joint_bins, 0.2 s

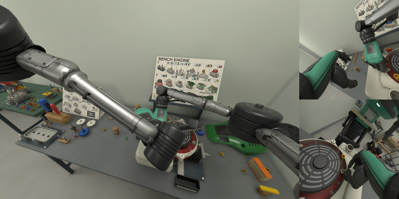R joints 75 20 -86 68 109 -102 -117, 422 -64 242, -1 -1 -100, -98 22 0, 0, tips 17 35 107, 19 54 108, 7 43 71, -10 40 63, -21 39 56. L joints 119 12 -110 132 64 -105 137, 349 23 384, 31 16 -94, -88 -32 -34, 69, tips 15 -5 124, 24 -89 126, 6 -89 125, -10 -40 66, -21 -39 60. Torso joints 389. Base. Head 0 35. Camera 95 0 703, 81 0 -59, 0 -100 0

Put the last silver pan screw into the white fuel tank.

128 129 125 132 125 133 129 0 128 128 128 128 128 128 128 128 128 128 128 128 128 128 128 128 128 128 128 128 128 128 184 128 128 128 128 128 128 128 128 128 128 128 128 128 128 128 128 128 128 128 128 128
